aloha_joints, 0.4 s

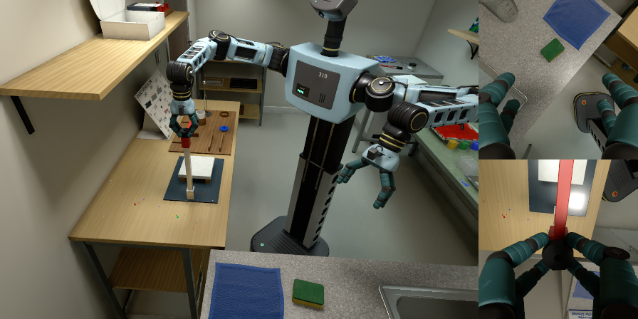R joints 107 30 -110 67 -72 86 72, 584 -206 347, 0 0 -100, -78 63 0, 18, tips 19 -18 131, 19 16 131, -19 17 131, -19 -17 131. L joints 59 109 -50 131 -86 67 -68, 402 390 374, 42 -3 -91, -9 -100 0, 99, tips 19 58 131, 19 -57 131, -19 -58 131, -19 58 131. Torso joints 925. Base. Camera 1031 563 886, -55 -58 -60, -74 67 4
[1.023, 1.910, -0.880, 2.291, -1.494, 1.171, -1.185, 0.89, 0.019, 0.058, 0.131, 0.019, -0.057, 0.131, -0.019, -0.058, 0.131, -0.019, 0.058, 0.131, 1.874, 0.532, -1.913, 1.168, -1.259, 1.502, 1.261, 0.16, 0.019, -0.018, 0.131, 0.019, 0.016, 0.131, -0.019, 0.017, 0.131, -0.019, -0.017, 0.131, 0.925, 0.000, 0.000, 0.000]

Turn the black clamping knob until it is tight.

[1.024, 1.913, -0.881, 2.292, -1.493, 1.170, -1.185, 0.89, 0.019, 0.058, 0.131, 0.019, -0.058, 0.131, -0.019, -0.058, 0.131, -0.019, 0.058, 0.131, 1.875, 0.532, -1.914, 1.170, -1.259, 1.503, 1.268, 0.00, 0.019, 0.009, 0.117, 0.019, -0.020, 0.108, -0.019, -0.019, 0.109, -0.019, 0.018, 0.109, 0.925, 0.000, 0.000, 0.000]
